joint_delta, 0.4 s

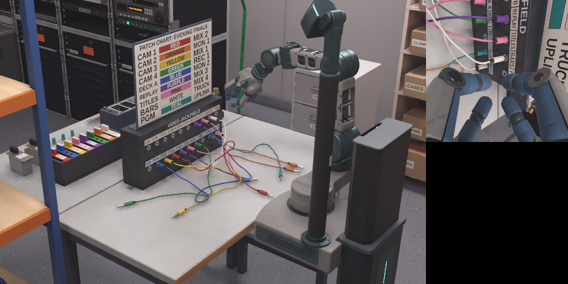R joints 89 -79 -1 107 -9 35 41, 543 -202 1112, 64 2 -76, 57 -69 46, 26, tips 0 -23 158, 23 0 158, 0 22 157, -23 0 157. Torso joints 577. Base. Camera -863 1605 2016, 58 -69 -43, -77 -64 0

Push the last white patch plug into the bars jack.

R504493506522503448497501t500500500i500500500m500500500r499500501 B500500500
